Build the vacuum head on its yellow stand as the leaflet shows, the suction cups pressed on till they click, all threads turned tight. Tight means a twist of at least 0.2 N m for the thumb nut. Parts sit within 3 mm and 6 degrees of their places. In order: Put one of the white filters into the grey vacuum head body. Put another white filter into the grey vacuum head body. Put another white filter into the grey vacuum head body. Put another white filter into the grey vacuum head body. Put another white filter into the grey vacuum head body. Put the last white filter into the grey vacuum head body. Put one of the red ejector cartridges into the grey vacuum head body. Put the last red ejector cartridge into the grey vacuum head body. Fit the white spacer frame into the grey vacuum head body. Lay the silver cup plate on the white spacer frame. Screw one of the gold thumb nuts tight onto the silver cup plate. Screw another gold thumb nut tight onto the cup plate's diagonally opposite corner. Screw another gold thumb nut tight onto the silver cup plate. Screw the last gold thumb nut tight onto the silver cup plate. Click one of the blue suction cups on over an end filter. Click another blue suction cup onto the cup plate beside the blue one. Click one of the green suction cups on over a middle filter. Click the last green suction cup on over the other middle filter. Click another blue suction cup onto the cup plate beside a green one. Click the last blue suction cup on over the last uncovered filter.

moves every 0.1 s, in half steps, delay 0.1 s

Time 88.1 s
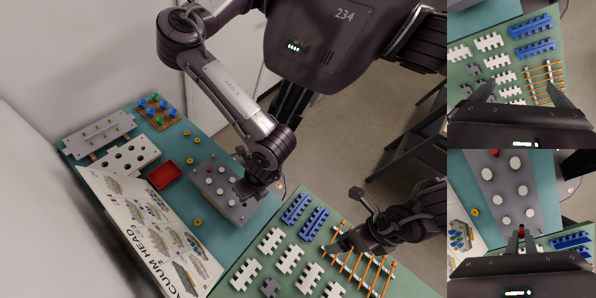C556 R534655309500600500584500555013e484557357 L598642277500600500592500540110e660541299

R500522500
R501516502
R499512503
hold
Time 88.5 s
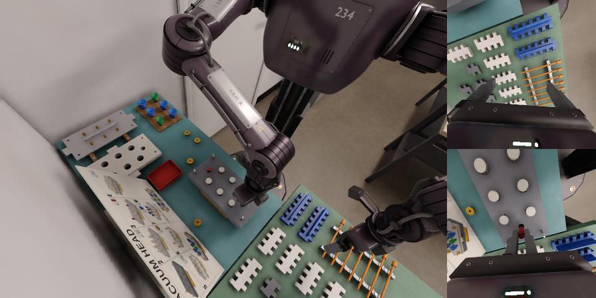C556 R535660308500600500584500555013e487559356 L597642277500600500592500540110e660540299

hold
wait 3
R498498505
hold
hold
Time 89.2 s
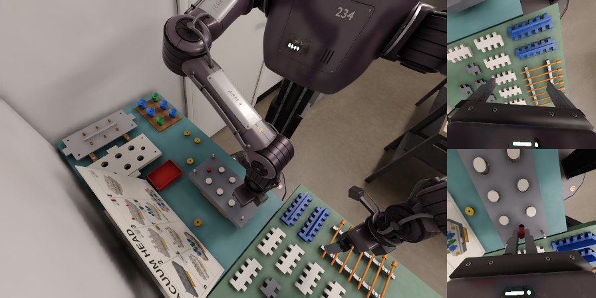C556 R535660308500600500584500555013e487559356 L597642277500600500592500540110e660540299

R499498504
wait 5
R499502503
R499506503
R499508504
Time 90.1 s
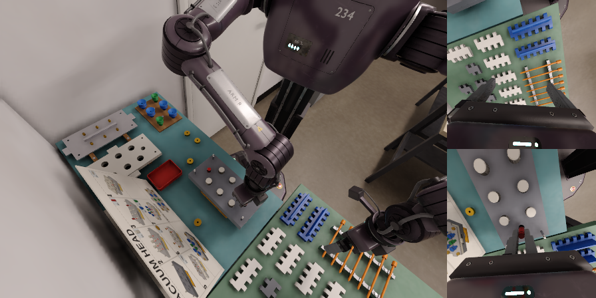C556 R535660308500600500584500555013e487559356 L597642277500600500592500540110e660540299

R499508504
R499510503
R499510503
R499510503
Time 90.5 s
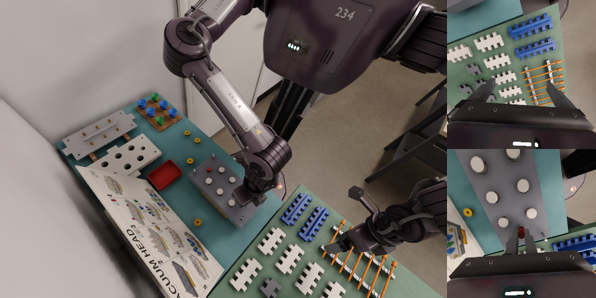C556 R535662309500600500584500555013e487561356 L597642277500600500592500540110e660540299

R501510502
R501510504
R499508504
R499508503
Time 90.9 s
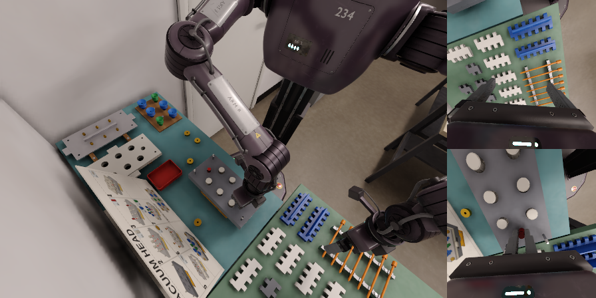C556 R535665309500600500584500555013e488562356 L597642277500600500592500540110e660540299

R499508503
R499506504
hold
hold
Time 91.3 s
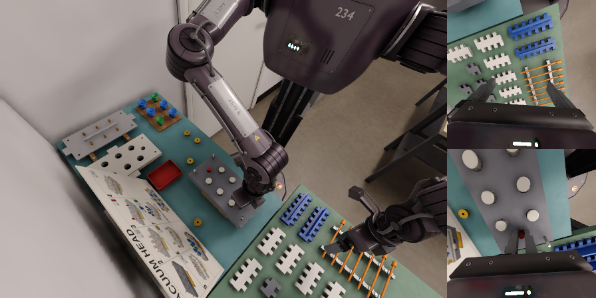C556 R535667309500600500584500555013e488563356 L597642277500600500592500540110e660540299

hold
hold
R499500503500500500512
hold
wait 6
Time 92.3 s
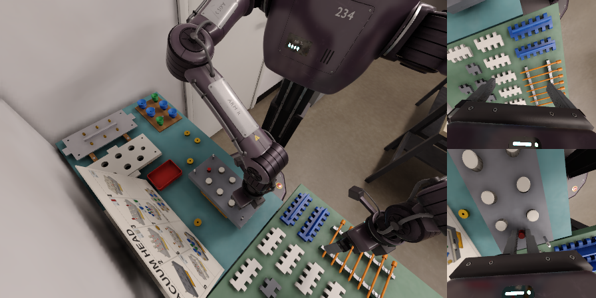C556 R535667309500600500584500555024e488563356 L597642277500600500592500540110e660540299

R501492504
R501478504
R491460505500500500532
R477444513
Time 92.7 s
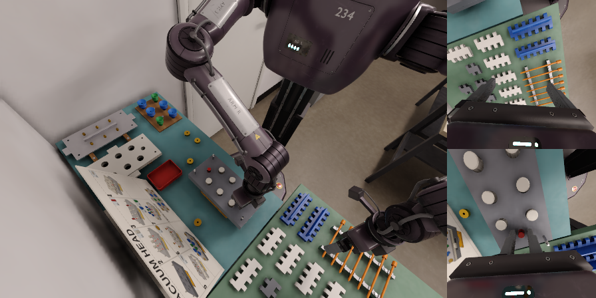C556 R535665309500600500584500555025e488562356 L597642277500600500592500540110e660540299

R451446522500498500500e456464520
R425466534500496500500e442466534
R409486542500496500500
R403496544500494500500
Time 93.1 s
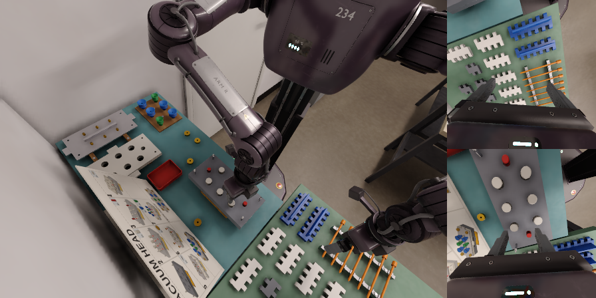C556 R525655313500600500583500556057e477555361 L598642277500600500592500540110e660540299

R403498544500494500500
R405500543502496499500
R405500543502496499500e455484557
R405500543500494500500e458482560 Le494496496
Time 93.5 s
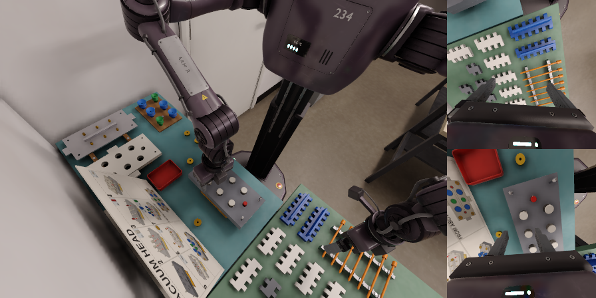C556 R501655323500600500580500559057e461551378 L597642277500600500592500540110e661541300

R403498544e462486560
R404500545500496500500
R403500544500494500500
R404498541
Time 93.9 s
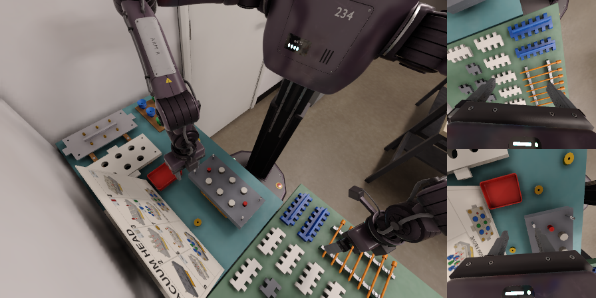C556 R480655332501600500578500563057e453548393 L597642277500600500592500540110e660540299

R405498543500496500500
R405498543501494502500e485490548
R405500543e488490543
R407500542500496500500e492492537
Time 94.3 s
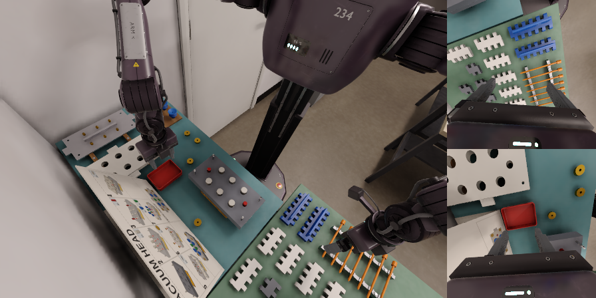C556 R461655340500600500576500565057e450547403 L597642277500600500592500540110e660540300

R405498543500494500500
R402498542
R407500542500496500500
R407500542500494500500e496514518
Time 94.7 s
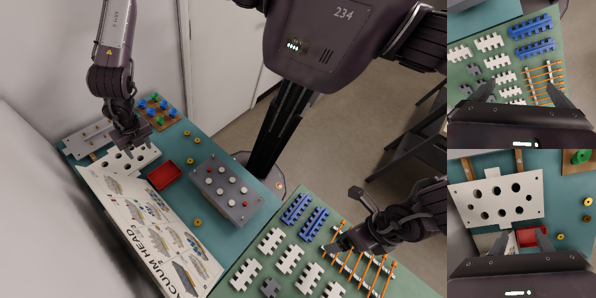C556 R440655349500600500574500568057e448546412 L597642277500600500592500540110e660540299

R407504542499494503500e498516513
R407512542501494502500
R416524537500496500500
R429536532
